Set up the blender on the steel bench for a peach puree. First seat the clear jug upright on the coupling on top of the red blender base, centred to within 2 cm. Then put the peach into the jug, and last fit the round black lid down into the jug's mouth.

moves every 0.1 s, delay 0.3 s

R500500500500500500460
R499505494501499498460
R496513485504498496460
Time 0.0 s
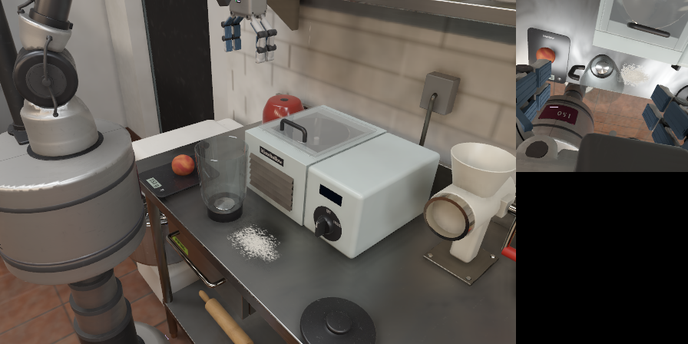C532 R495569500500600500563500422120e423483466

R493522473507496493460
R491528464510494490460
R490529463511492488460
R491525467511492489460
R493521474510492491465
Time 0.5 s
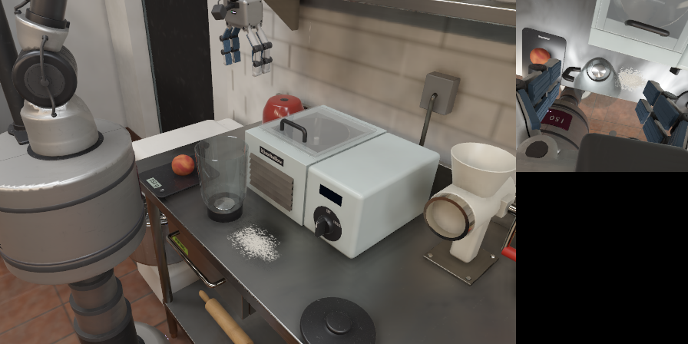C532 R494575493506600506565501424099e419482463

R495517479509493492500
R495515482508494493500
R495513484508495493500
R495512485508496494500
R496511486507496494500
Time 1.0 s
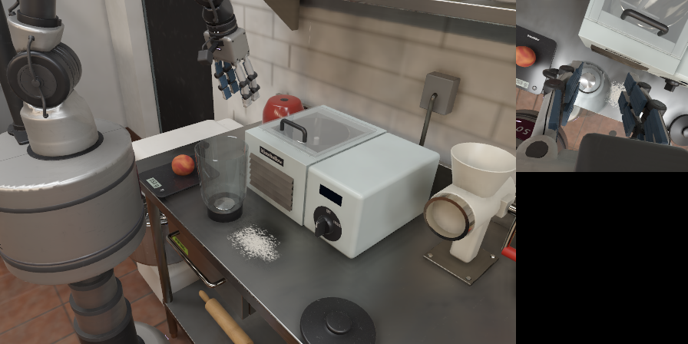C532 R490586479520595526575502434052e411479455

R497510487507496494500
R496510487508496494500
R496511487508496494500
R496512486509496494500
R496513485509496494500
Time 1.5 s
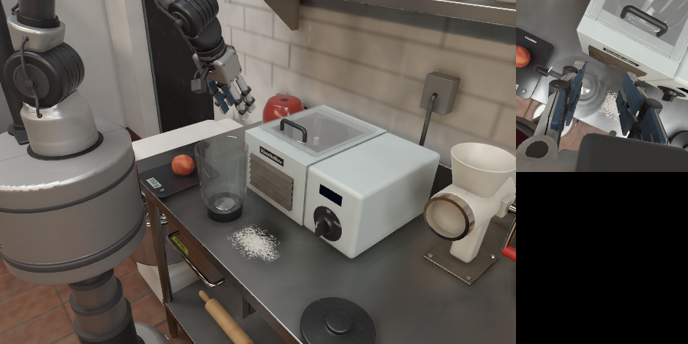C532 R488591472527588540579503439050e411479451

R495515483510496493500
R494518480511496492500
R492522476513497492500
R494524478512497493500
R496524485509497495500
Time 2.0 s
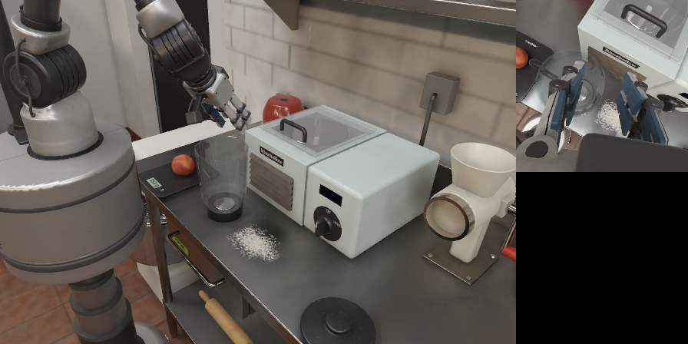C532 R486598465533577555583504445050e418481445

R498518493505497497500
hold
R500502500
hold
hold
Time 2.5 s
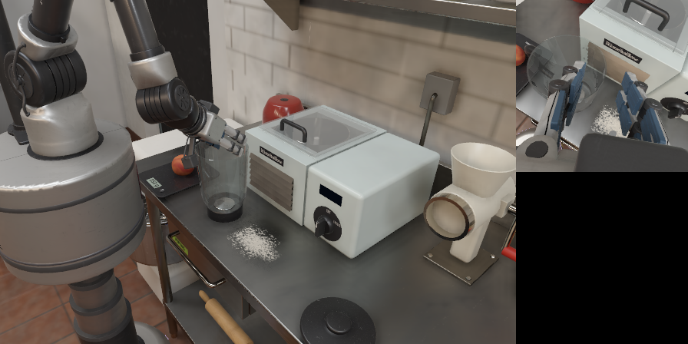C532 R484608457536564568586505450050e433490429

R505504508500499500500
R510510516500499500494
R515520525
R517528527500502500500
R515532524
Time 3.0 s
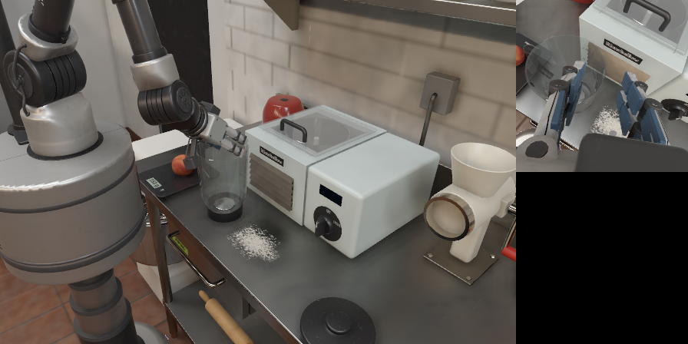C532 R485609459536564568587504451050e434491429

R511530518
R507526512
R504520507
R502511503499499500500
R501504501
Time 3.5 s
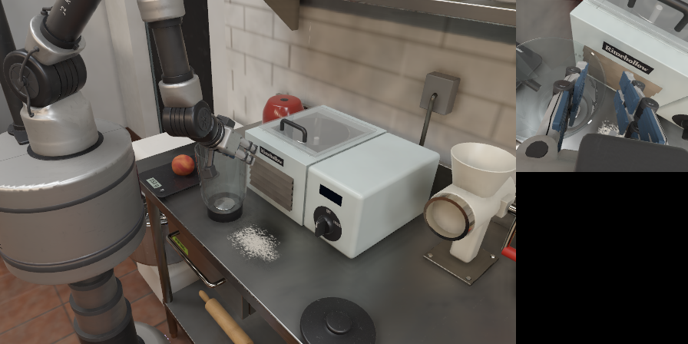C532 R492622470536564568586505449044e449500433

R500500500500500500500
R500500500500501500460
R500500500500500500460
R500500500500500500460
R500500500500500500462
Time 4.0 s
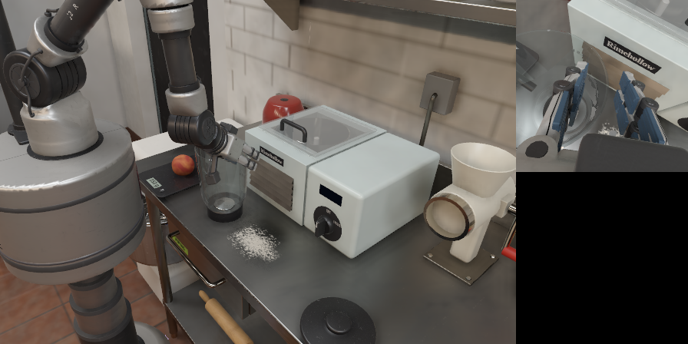C532 R493626471536564568586504450043e453504433

hold
hold
hold
hold
hold
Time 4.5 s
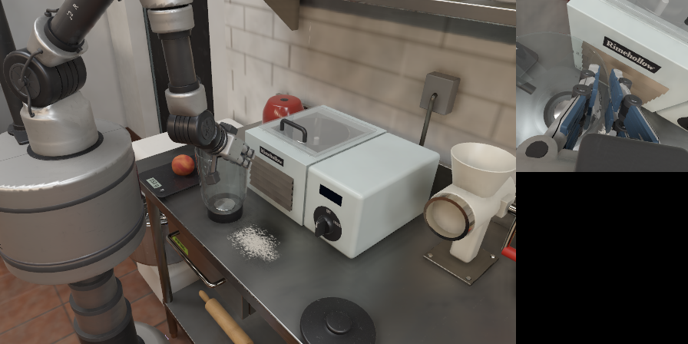C532 R493626471536564567586504450014e453504433

hold
R500492500
R500483500
R500476501
R498475500
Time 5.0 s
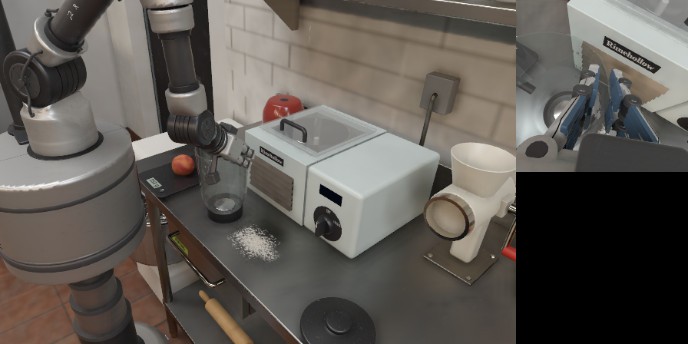C532 R493626471536564567586504450014e453504433

R499482500
hold
hold
hold
R499499500502500502500
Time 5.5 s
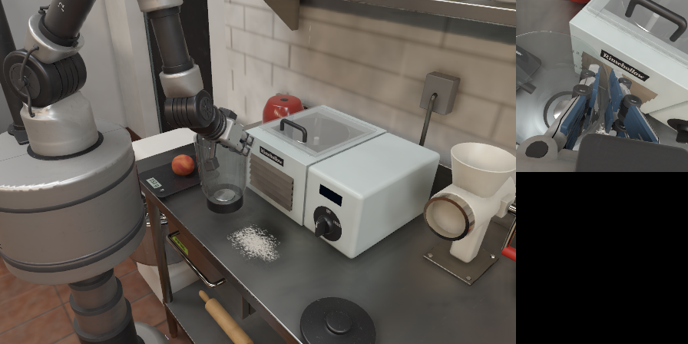C532 R493617471537565567586503450014e446497435

hold
hold
R499486501501501502500
R497472504501502502500
R494456511501503502500
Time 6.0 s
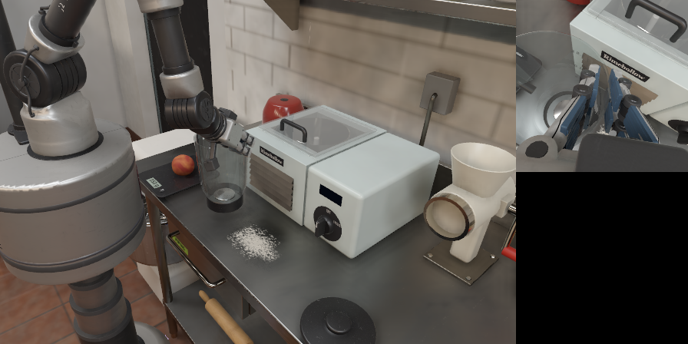C532 R493617471537564568586504450014e446497435

R491449519501503501500
R490446527502503501500
R489448532502503501500
R489450537
R490453541501502500500
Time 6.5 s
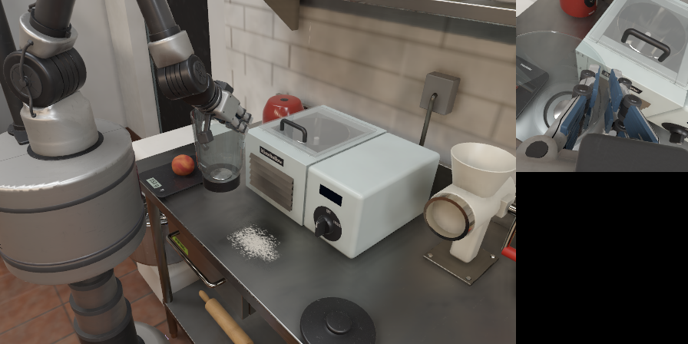C532 R490598478539565565584504446014e427484444

R492457545502502500500
R495461548502503501500
R498465551502503501500
R501469553502504501500
R504474556502505501500
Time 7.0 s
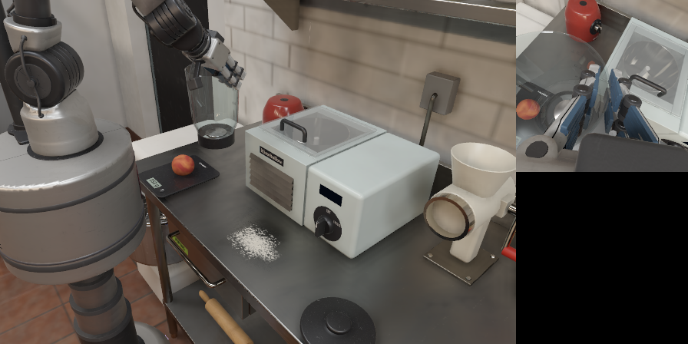C532 R486577498542565563581504442014e401477453

R508479558502506502500
R513485558502507502500
R516491558502508501500
R520497557502509501500
R523502557502510502500
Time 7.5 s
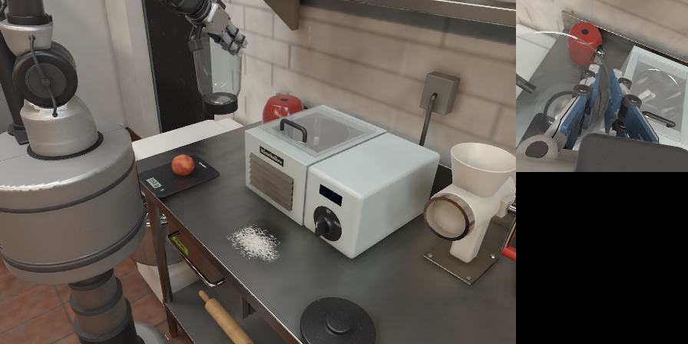C532 R487566522548565559576503435014e396477454

R527508555502511502500
R530512552501512502500
R532515550501512502500
R534518547501512502500
R536520544501512502500
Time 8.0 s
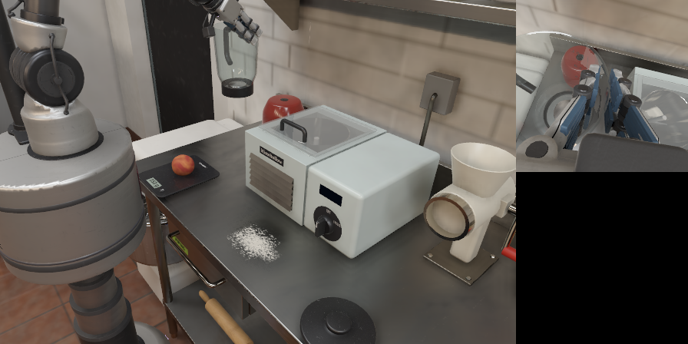C532 R497567550558564551563504423014e409480468

R539521542501512501500
R539521538501511501500
R540521534502510501500
R536517526502509501500
R531513518502507501500
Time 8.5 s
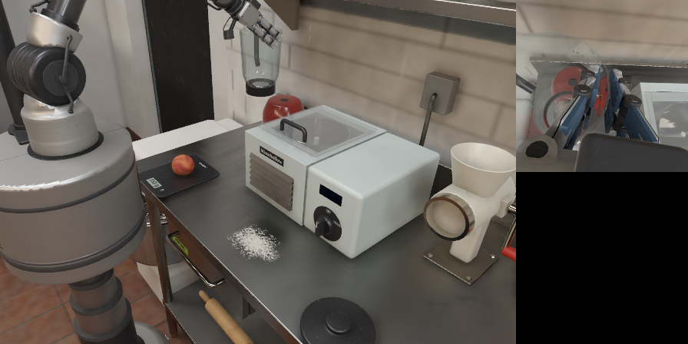C532 R514576573567565536545504411013e424492491

R526508512502505500500
R523505508502503500500
R516503504502502500500
hold
hold
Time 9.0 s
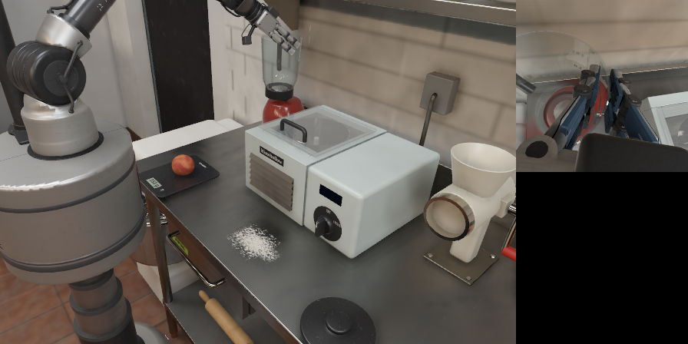C532 R529583584571565527533504406013e435509506

hold
hold
hold
R500498499502500500500
R500497499
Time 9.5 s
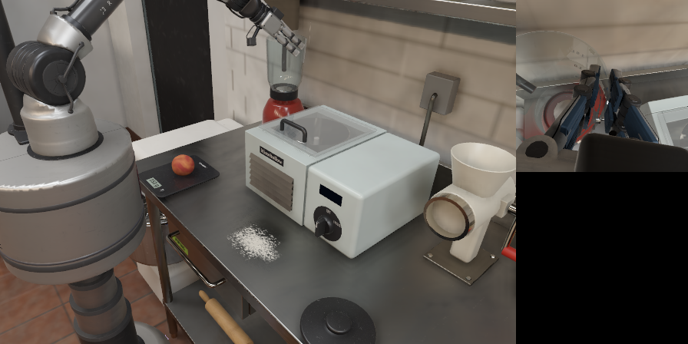C532 R532584585571565527532504405013e437513508

hold
hold
hold
R499502501502500500500
R498506501
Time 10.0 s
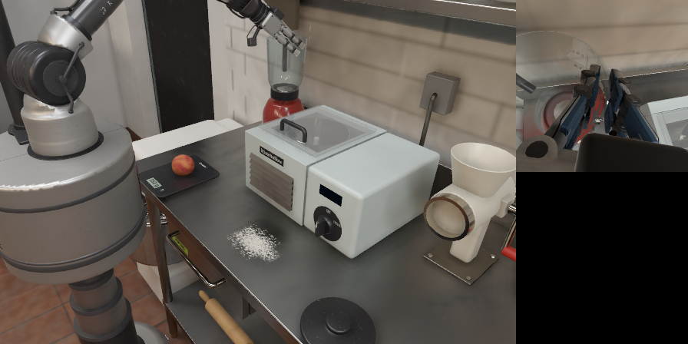C532 R532584585571565527532504405013e437513508

R498510501501500500500
R498508501
R498504500
R499502500500500499529
hold
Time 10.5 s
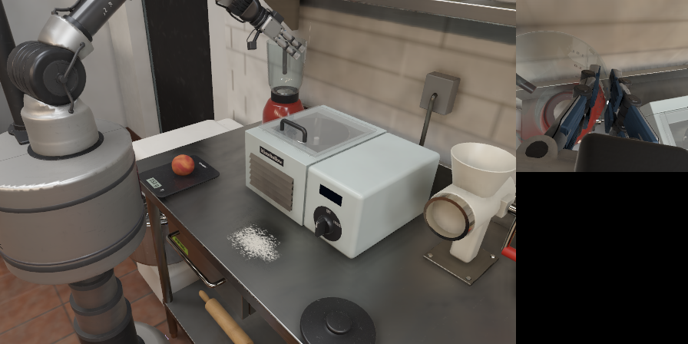C532 R532587585572564526532503405013e438514509

R500501499500500500500
hold
hold
hold
hold
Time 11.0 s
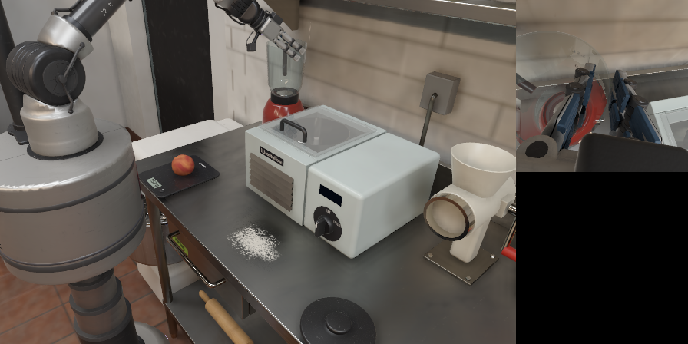C532 R532588585572564526532503405034e438515509

hold
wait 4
R499500501
hold
hold
hold
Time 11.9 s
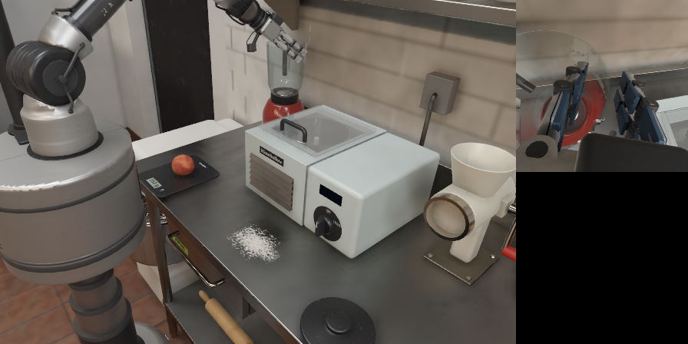C532 R532588585572564526532503405044e438515509

hold
R492492497
R484483495
R476471493
R471469491
R465474486499498500500
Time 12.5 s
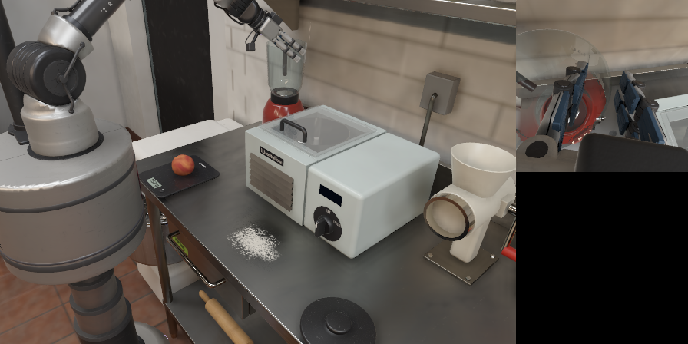C532 R530587585572564526532503405044e437514509

R459486481498494500540
R457505475498490502540
R457523472499487504540
R460535471500485507540
R463537472500485510540
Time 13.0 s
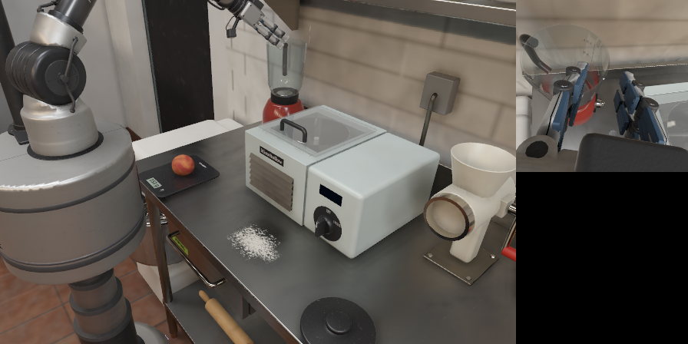C532 R514576578571564529537502407045e427500501

R464535473499487512532
R466534475499488512500
R467533476497489512500
R468534476496490513500
R474527480496493511500
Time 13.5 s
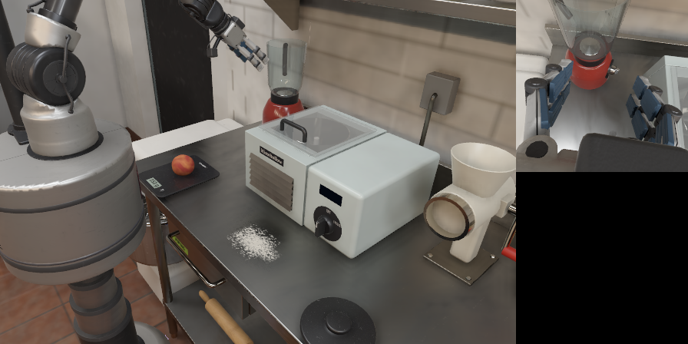C532 R494591564552573545558509419089e422490488

R481520485496495508500
R487515489496497506500
R488513490495497505500
R488512490495497506500
R484515488494496507500
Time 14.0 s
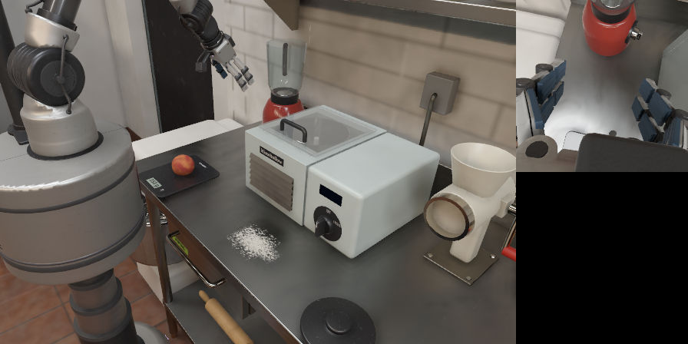C532 R483602556536581546565513425094e423489486

R477522483490495509500
R470529478487493511500
R467531475484492511500
R466531475483492510500
R466530476482491508500
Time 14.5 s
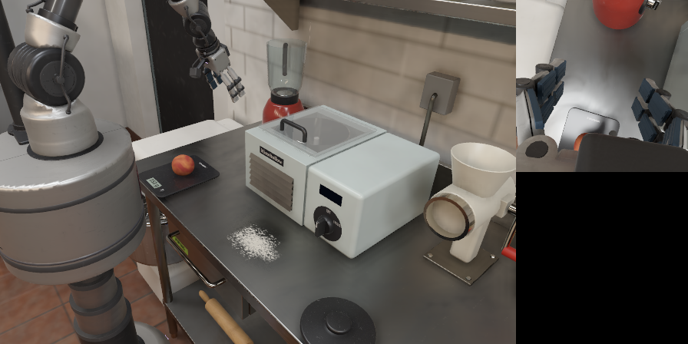C532 R475610550523590538569513428094e424490486

R466530476482491507500
R466531476481491507500
R466532475482492508500
R465533476483494510500
R468532477485496510500
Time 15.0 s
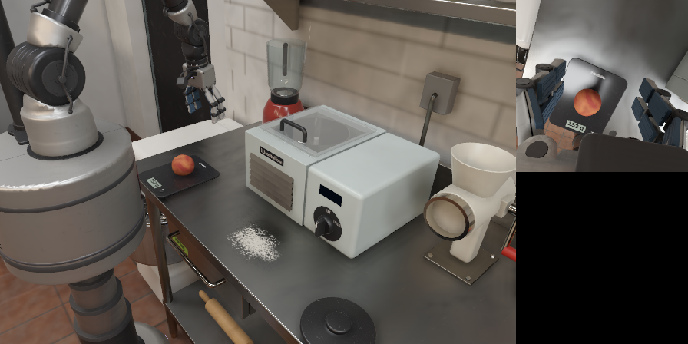C532 R457626537504599510578503437094e426495494

R476528483488497509500
R486520489492498506500
R493510495
hold
hold
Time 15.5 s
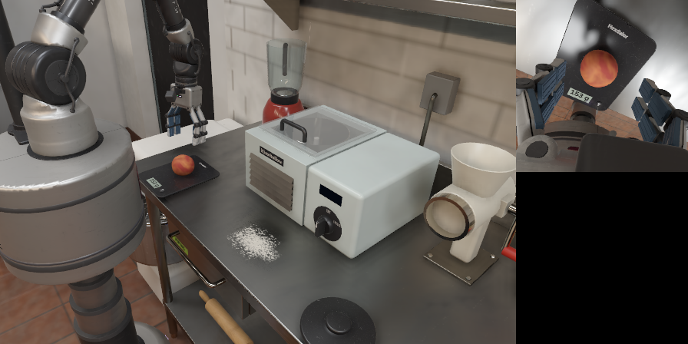C532 R445639528492599488582500443094e428502503

hold
R499513499
R497525497
R496537494
R496538495
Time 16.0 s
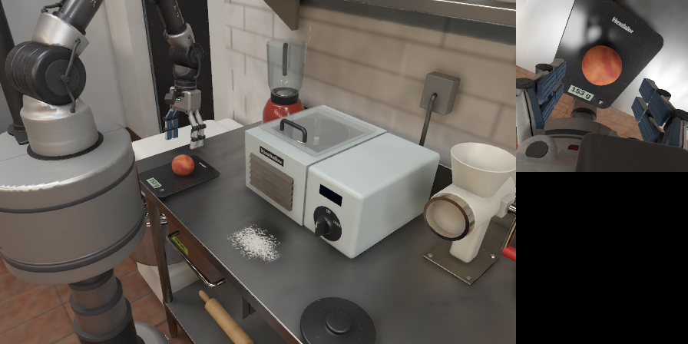C532 R444641527490599486582500443094e429504505

R496534495
R497525497
R499514498
hold
hold
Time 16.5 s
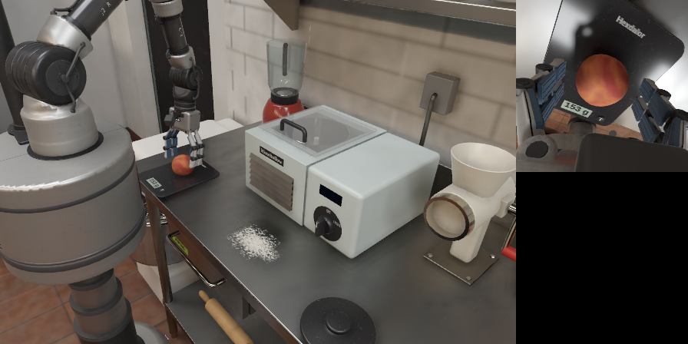C532 R442657524490598485582500443094e434515512

R500500500500500500467
R500500500
hold
hold
hold
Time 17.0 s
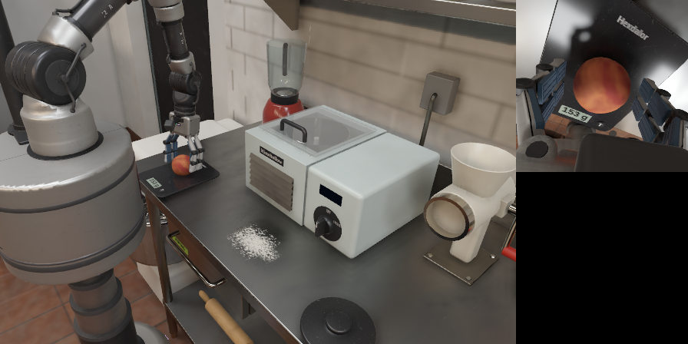C532 R442660524490598486582500443092e435518514

hold
hold
hold
hold
hold
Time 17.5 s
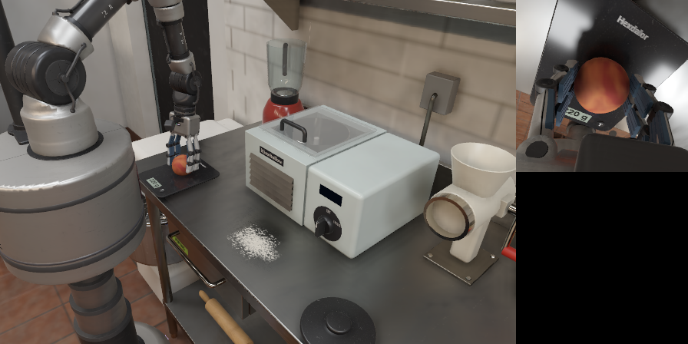C532 R442660524490598486582500443067e435518514

R500488500501500500495
R501474502502500499500
R505458505504500497500
R508449508506501495500
R513443512509501493500
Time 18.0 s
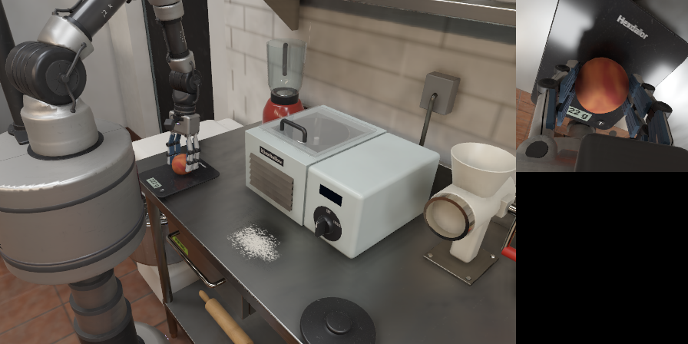C532 R442657524490599486582500443065e435517513

R516443515511501492500
R519446517513501491500
R520448519514502489500
R523450521516502488500
R524452522516502488500
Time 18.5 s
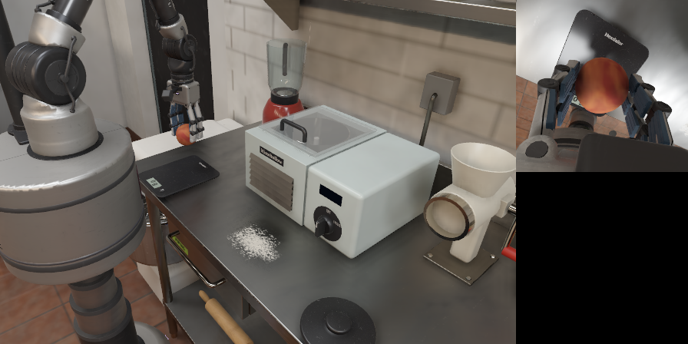C532 R447632529500600501582500442065e425497499

R525455522516502488500
R525458523516502487500
R527459525516501487500
R529459526516501487500
R533460528516502487500
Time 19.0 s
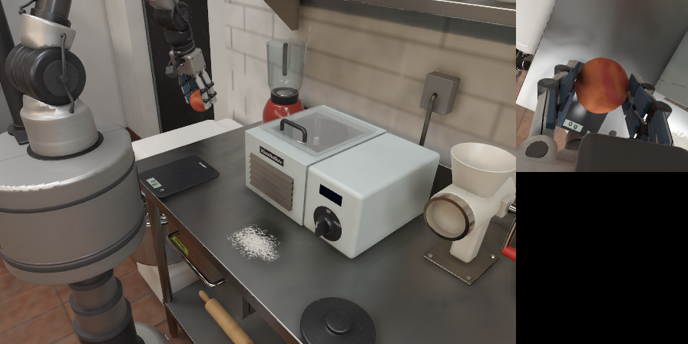C532 R458609540520595526579500439065e415485483

R535461530516502488500
R536462532514502488500
R537464532512502489500
R534470528510502491500
R531475525508503493500
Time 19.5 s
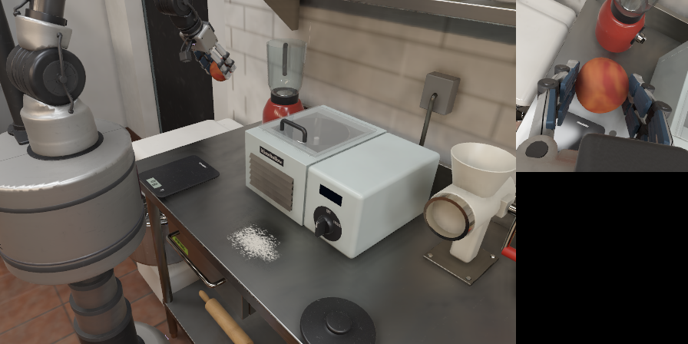C532 R475588555540576550578500437065e412482476

R532477527508504493500
R537476532508504493500
R542478536508505492500
R544479538508505492500
R544483538508505492500
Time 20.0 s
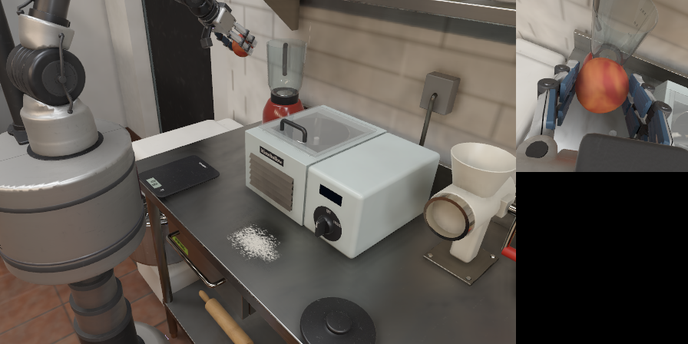C532 R489576567551564558575500434065e415484480

R544485539508504492500
R543492538507503492500
R541496537507503493500
R533501531505502494500
R524503523504502496500
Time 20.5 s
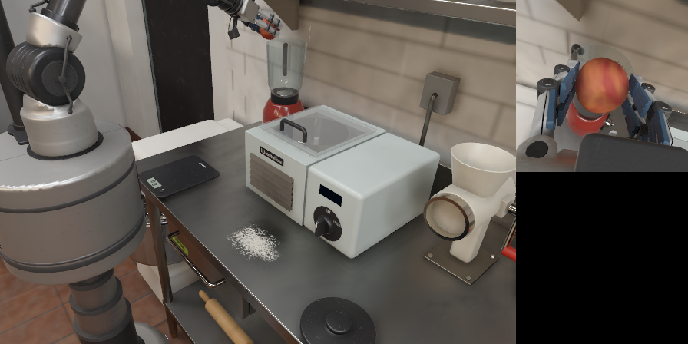C532 R513567588563548561570500428065e427495494

R512503512
R504501505501500499500
hold
hold
hold
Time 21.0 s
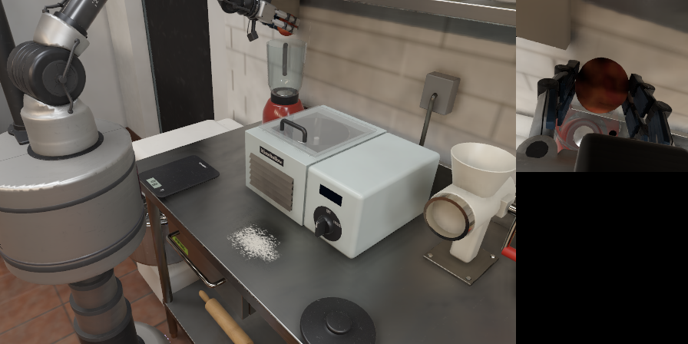C532 R523568597567541562568500426065e433504502

R502507500499498502500
R503515501498496505500
R504522501496495508500
R503522503495495508500
R502516502495497505500
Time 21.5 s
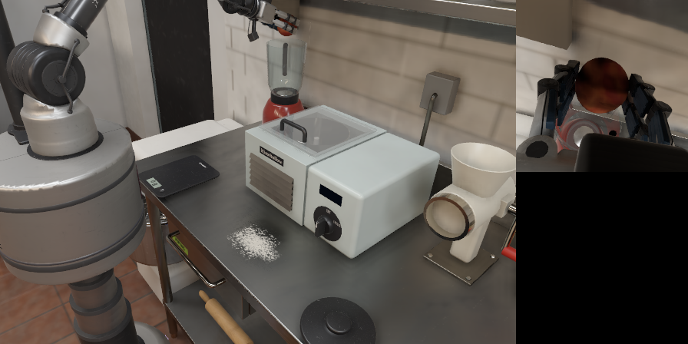C532 R523570597566542563569500428065e434504502

R501509501497498503500
R500504500
R500503500499499501500
hold
R500502501499499501500
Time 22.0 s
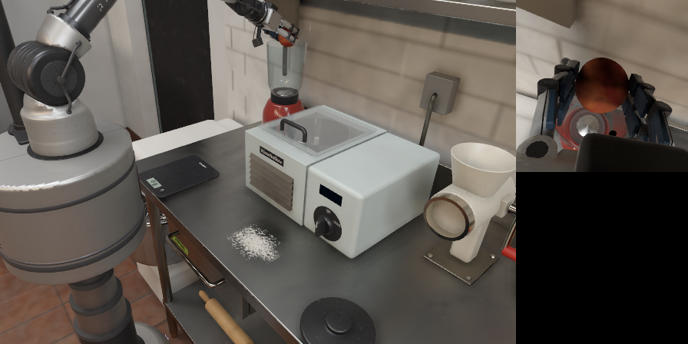C532 R525578598557552563573502432065e438509503

R500507502497499502500
R501513502494499504500
R502514502493500504500
R502510501494500503500
R500504500
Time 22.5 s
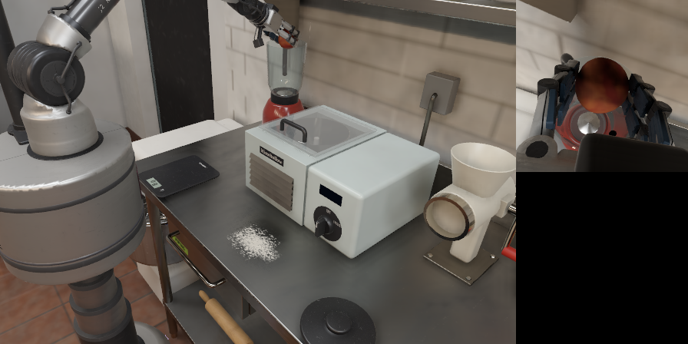C532 R525580598555556562574502433065e439510503

R499501499499500500510
R500500500500500500508
hold
R500501500
hold
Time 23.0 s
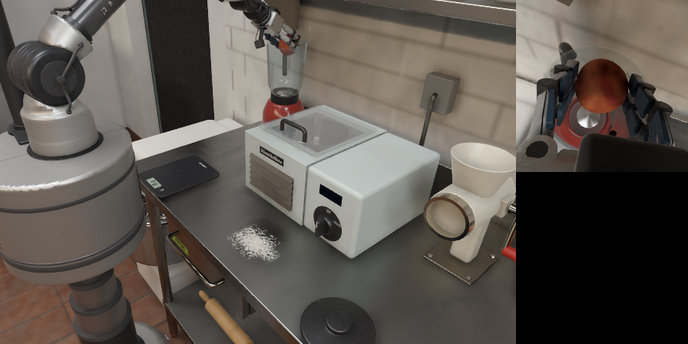C532 R525584599553562558574500433068e440513505

hold
hold
hold
R498492497503500497500
R495483494507500494500
R488473486510500491500
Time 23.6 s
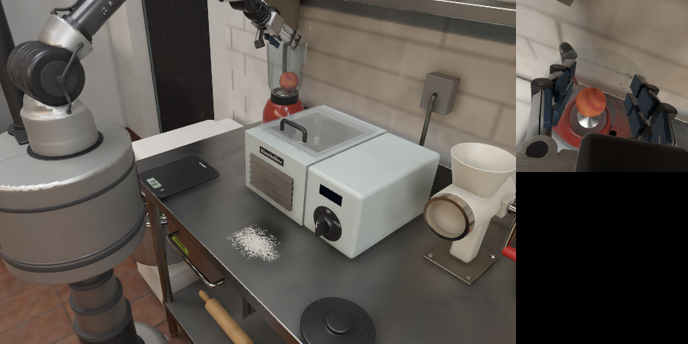C532 R525584599553562558574500433073e440513505

R481470478511500490500
R476474466508501492500
R474483455504502496500
R480493445501504499500
R487501440500505501500
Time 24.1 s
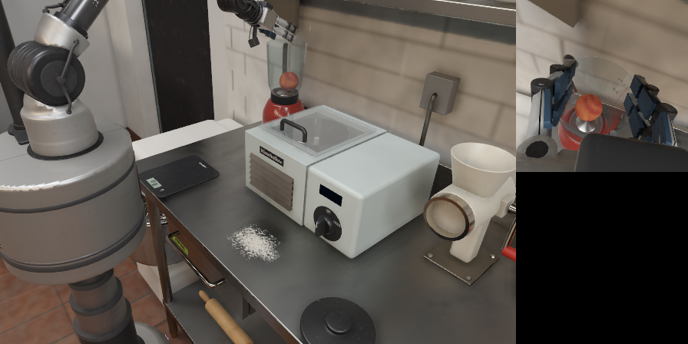C532 R520574593559547565574500433073e435504500

R494507437499507502500
R497510437497508502500
R500512437496509503500
R501514436496509504500
R503515437496510506500
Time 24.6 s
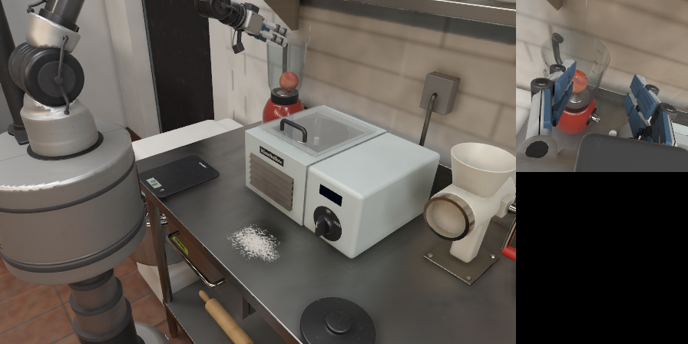C532 R512573563566545560568500426073e425489483

R503516437496510506500
R504517437495511507500
R504519437495511507500
R505519437495512508500
R504521437495512508500
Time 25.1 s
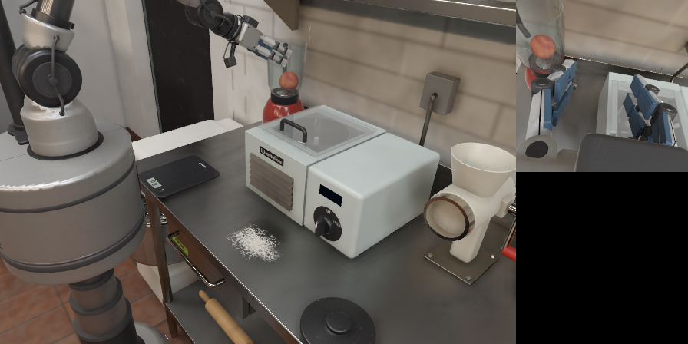C532 R513578536570553549557500418073e422485474

R504521437496513507500
R504521437497513506500
R504521438498514505500
R504523438498514505500
R504523439499514503500
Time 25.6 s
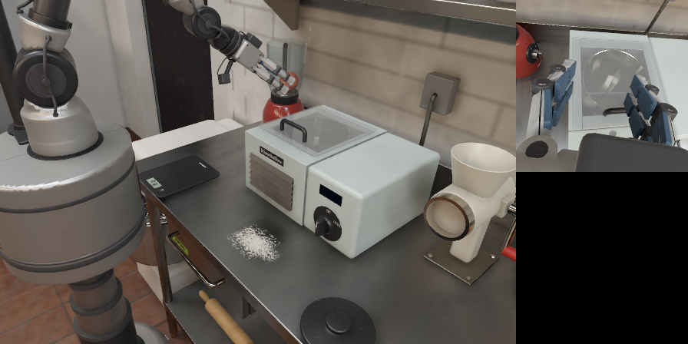C532 R515588506571563532541500409073e422483466

R504523438499514500500
R504524438499514498500
R503525439500514496500
R503525440500515495500
R503526440500515494500
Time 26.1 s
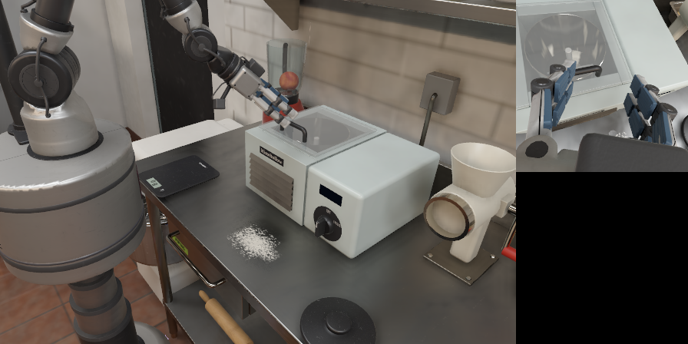C532 R517598477573567515520501402073e427484460

R503526440499514493500
R503527440499514492500
R503528440499514491500
R502529440499514491500
R502530441498514492500
